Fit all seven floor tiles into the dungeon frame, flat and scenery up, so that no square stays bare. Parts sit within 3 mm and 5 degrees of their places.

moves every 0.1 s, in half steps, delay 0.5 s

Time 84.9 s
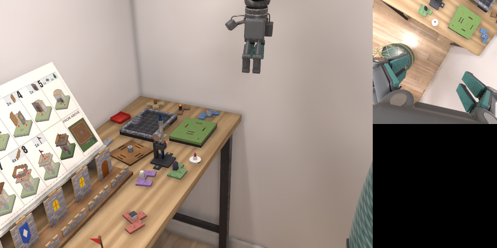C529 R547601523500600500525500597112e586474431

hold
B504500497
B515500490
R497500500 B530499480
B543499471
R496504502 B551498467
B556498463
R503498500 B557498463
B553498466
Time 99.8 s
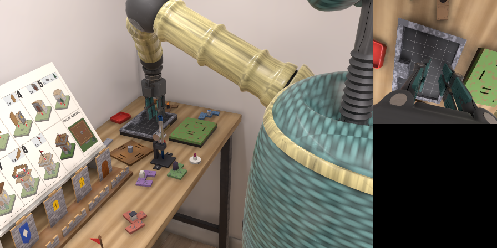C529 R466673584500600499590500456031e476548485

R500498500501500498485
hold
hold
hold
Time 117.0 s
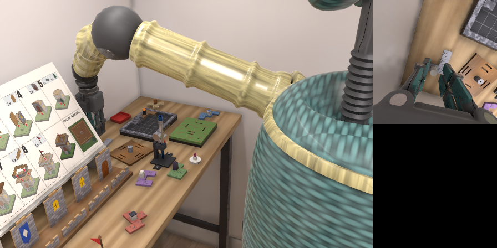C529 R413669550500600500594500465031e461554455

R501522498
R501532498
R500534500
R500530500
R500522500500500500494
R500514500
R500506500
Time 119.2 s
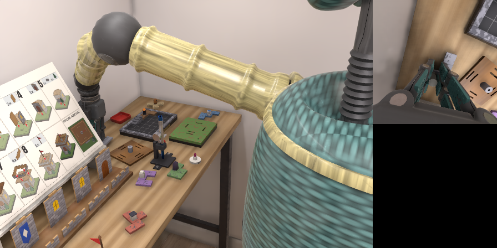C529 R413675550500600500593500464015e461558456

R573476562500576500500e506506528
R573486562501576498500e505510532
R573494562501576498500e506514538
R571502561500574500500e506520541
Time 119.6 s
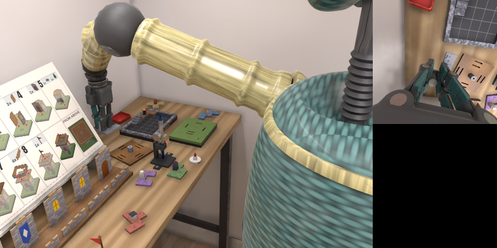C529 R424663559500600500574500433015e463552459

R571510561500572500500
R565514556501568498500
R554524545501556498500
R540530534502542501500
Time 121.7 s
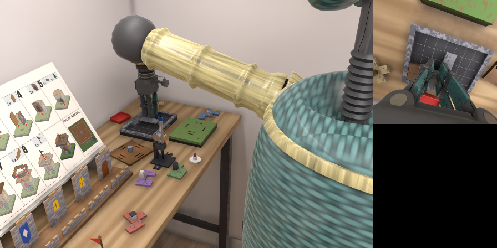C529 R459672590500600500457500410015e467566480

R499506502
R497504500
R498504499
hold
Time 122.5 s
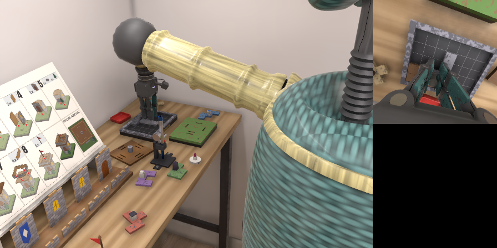C529 R459675591500600500457500410015e467568481

hold
R501494498
R501476498
R503458500e501480488
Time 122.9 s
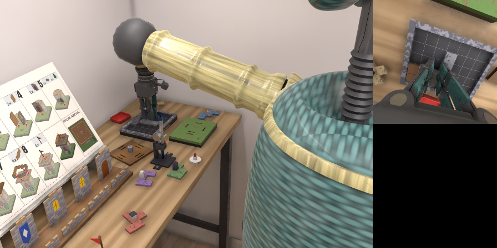C529 R459675591500600500457500410017e467568481

R514448501500502500500e503476490
R530448503500504500509
R559460509500506500500
R587478512500510500500
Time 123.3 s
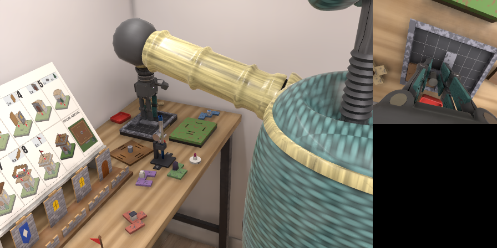C529 R459675591500600500457500410024e467568481

R607492516500512500500e521476524
R618502519500512500500e524484531
R625510519500514500500e528488539
R626516518500514500500e530492546
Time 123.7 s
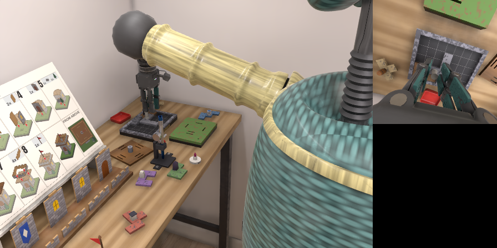C529 R464664591500600500455500411033e469560480

R622522517500514500500e532498550
R613524518500512497500e532504550
R593524515500510497500e528508545
R568522510500508500500e521508534
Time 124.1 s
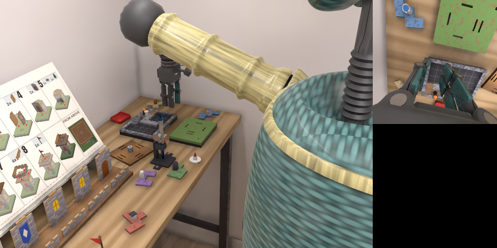C529 R488663595500600500447500415033e475555487

R540518504e511508519
R518514499501502498500e504506508
R506506499e500504503
hold
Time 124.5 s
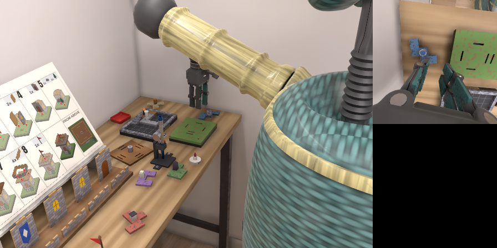C529 R514668599500600500439500421033e482555498

hold
hold
hold
hold
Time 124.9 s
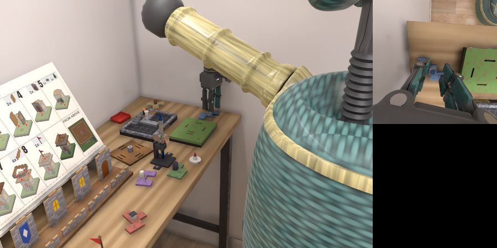C529 R522672600500600500437500423033e484556501

hold
hold
R498498499
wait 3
R500506497
R500514500
R500520500
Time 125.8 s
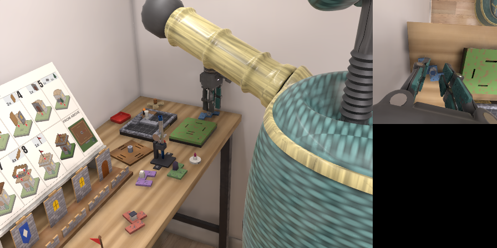C529 R522672600500600500437500423033e484556501

R500522500
R500520500
R500514497500500500494
R500508497
hold
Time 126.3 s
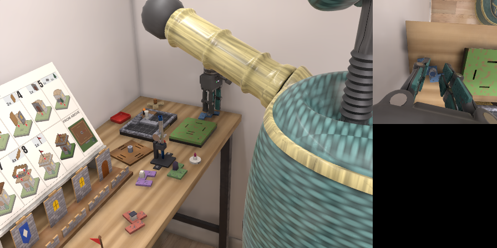C529 R522674600500600500437500423033e484557501

hold
R501500498500500500485
hold
hold
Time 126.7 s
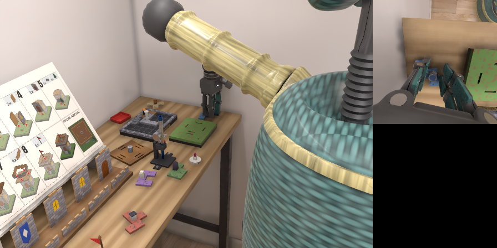C529 R522678600500600500437500423028e484559503

R500498500
hold
hold
hold
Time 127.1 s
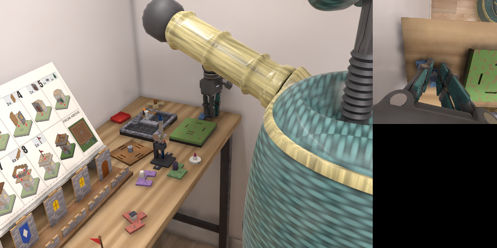C529 R522679600500600500437500423018e484560503

R497480498e496494492
R491460495500502500500e494484482
R476446489e489474471
R456440481500502500500e481474460
R431442471500504500500e470476444
R410452462500506500500e464484433
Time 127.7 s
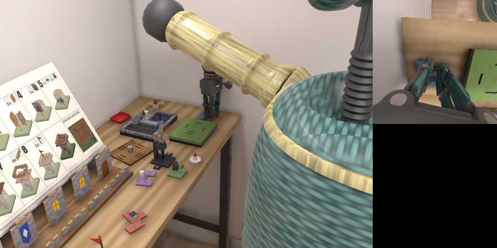C529 R522678600500600500437500423017e484560503

R395464458500506500500e460492428
R388472455500506500500e460500428
R386484454500506500500e462506432
R385494453500506500500e465512437
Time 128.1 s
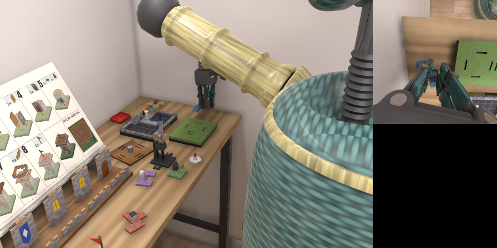C529 R515666597500600500435500424017e481555496

R386502454499506502500e467518441
R388510455499506502500
R394522457500506500500
R403532462500506500500
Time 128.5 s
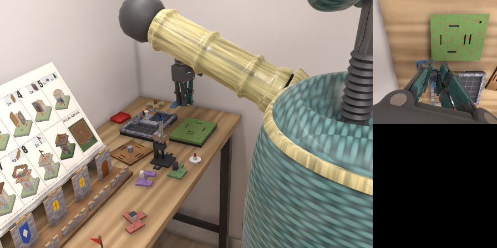C529 R491659588500600500432501427017e472553481

R424538471e480536474
R446540478500504503500
R471536488
R488526496
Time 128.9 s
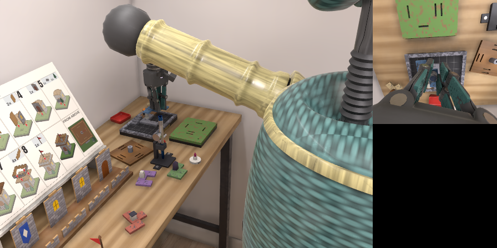C529 R466661578501600500428500430017e465557468

R497514498
hold
hold
hold
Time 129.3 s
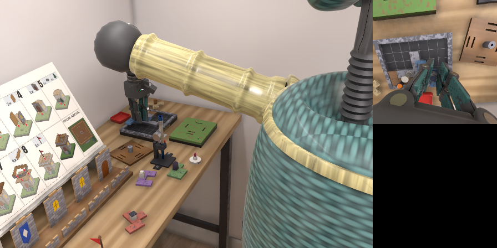C529 R451669573500600500426500433017e460564462

hold
R500498500
hold
hold
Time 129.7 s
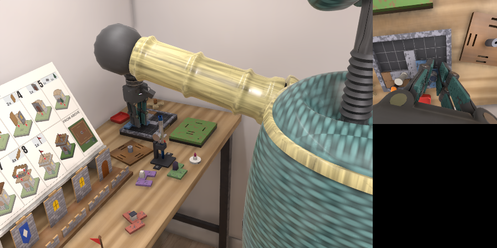C529 R450672572500600500426500433017e460566462

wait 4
R500500500
R500502503
R502506501
R500510500
R498510499
R500506500
R499506502
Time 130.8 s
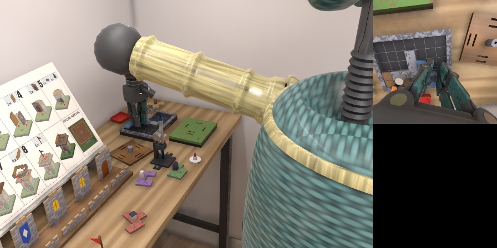C529 R450672572500600500426500433017e460566462

R499506502
R499504502
R499504502
R500500500
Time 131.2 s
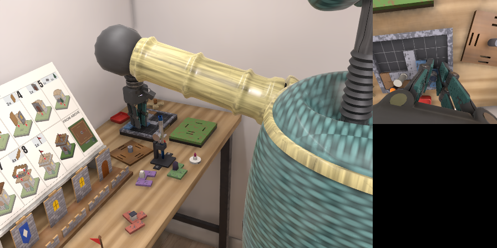C529 R450674573500600500426500433017e460567463

hold
hold
hold
hold
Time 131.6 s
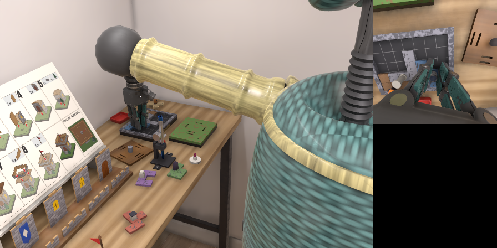C529 R450675573500600500426500433017e460568463

hold
R499500502
R499500502500500500510
R499502502500500500508
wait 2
R500494497
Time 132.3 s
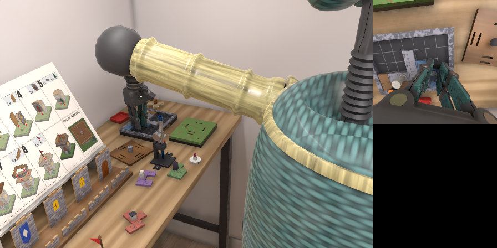C529 R450675573500600500426500433017e460568463

R500482500500498500500
R500468503500496500505
R503460510500488500500
R504458521500476497500
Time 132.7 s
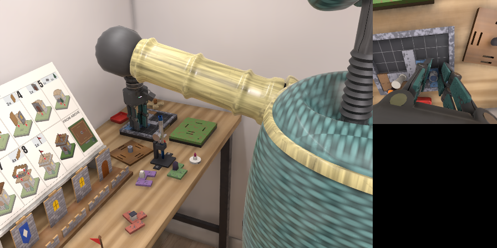C529 R450675573500600500426500433026e460568464

R506464535498458496500e515486532
R509472547497444498500e519490543
R510478556497434498500e524494554
R511482560498428496500e525496558
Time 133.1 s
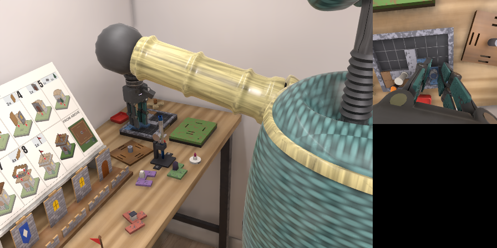C529 R450672573500600500427500432026e460566463

R512486563499428494500e527498557
R511490564501426496500e527502557
R510496561501426496500e526504554
R510500561501426496500e528506552
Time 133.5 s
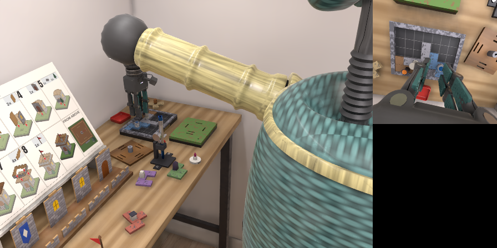C529 R451664581502600499450500413031e464562470

R510504561502428497500e526508551
R510508561502426497500e527510549
R509510563504426495500e529510548
R510512561505426497500e530508549
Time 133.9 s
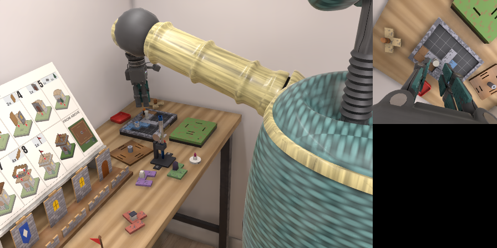C529 R453661594506600500504500400031e470562483

R510514561504426498500e533510549
R510516561504428498500e536514551
R509518560506430499500e539510551
R510516556507432501500e537506547
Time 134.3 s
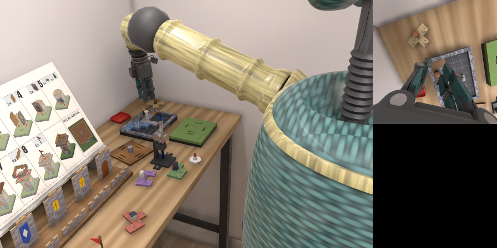C529 R456662608508600505557500418031e476564494

R507512543504444501500e532508538
R504510531503460502500
R501510518502476501500
R502506507502490501500
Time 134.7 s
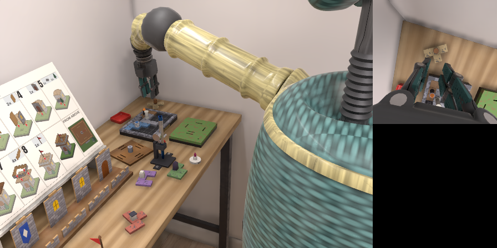C529 R458665623506599512592499461031e483567506

R500502500502496501500
R500498497
hold
hold
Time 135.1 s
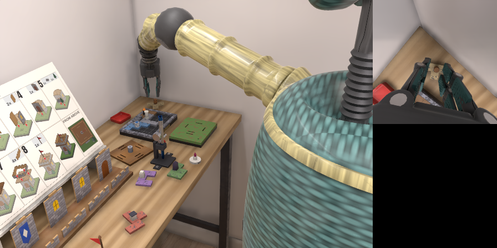C529 R460669633500599517600500502031e491569515

hold
R500502500
R502510501
R504520501
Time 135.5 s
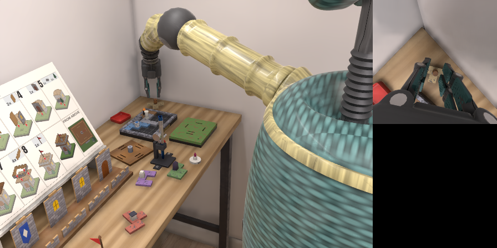C529 R460670634498599517600500508031e492570516

R506528502
R506528502
R504522501
R503510500
hold
